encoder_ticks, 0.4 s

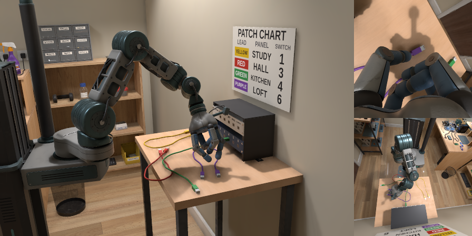R joints 57 -83 28 109 45 40 159, 542 -164 904, 16 -53 -84, -96 -28 0, 17, tips 0 -18 158, -15 0 130, 0 18 157, 23 0 97. Torso joints 564. Base. Camera 233 -1149 1372, 18 94 -30, 98 -20 -4
2695,1105,2368,3283,2557,2498,3858,17,0,-18,158,-15,0,130,0,18,157,23,0,97,564,0,0,2048

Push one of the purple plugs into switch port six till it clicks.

2631,1240,2431,3131,2567,2666,3952,16,0,-17,158,-18,0,127,0,18,157,24,0,98,563,0,0,2048
